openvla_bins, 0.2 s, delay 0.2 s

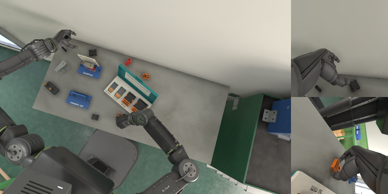R -136 118 1041, -40 -28 87, -73 67 -12, 21, tips 13 15 104, 12 59 105, 5 38 52, -9 36 47, -18 35 43. L -354 -284 959, 56 4 83, 15 98 -15, 37, tips 13 -5 105, 12 -73 106, 5 -37 63, -8 -34 55, -18 -33 50. Base. Camera 1911, 2 -15 -99

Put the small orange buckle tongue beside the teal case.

128 128 127 128 128 128 68 128 121 129 127 135 129 128 128 128 128 128 128 128 128 128 130 129 145 128 128 128 118 128 128 128 128 128 128 128 128 128 128 128 128 128 128 128 128 128 128
